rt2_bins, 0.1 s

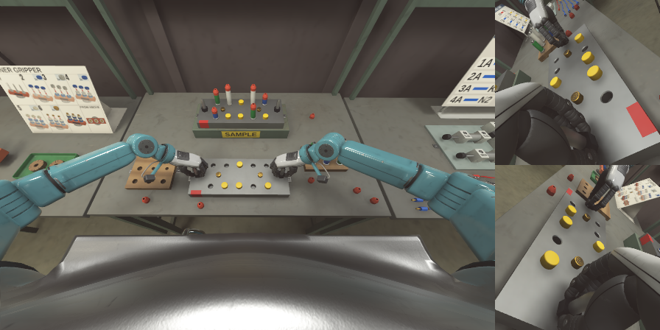R 393 -136 55, 0 -1 -100, 25 97 -1, 18, tips 15 29 124, 24 62 125, 7 63 125. L 395 200 55, 0 1 -100, -22 97 0, 18, tips 16 -30 124, 24 -62 125, 6 -63 125. Base. Head 0 60. Camera 97 0 636, 50 0 -87, 0 -100 0

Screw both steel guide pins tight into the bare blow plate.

0 128 127 127 126 128 93 245 128 128 128 128 128 128 128 128 128 128 128 128 128 128 93 245 128 128 128 128 128 128 128 128 128 128 128 128 128 128
